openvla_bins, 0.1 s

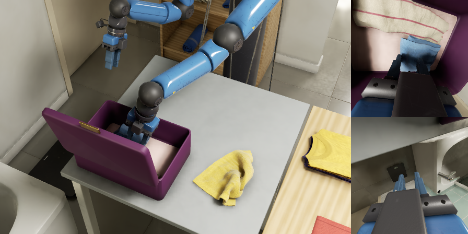R -245 -202 1718, -19 87 46, -46 34 -82, 28. L -129 76 1502, -25 65 72, -87 -48 14, 43. Base. Camera 1225, 0 -67 -74

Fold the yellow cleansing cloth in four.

128 121 121 128 128 128 76 128 121 120 128 128 128 116 128 128 128
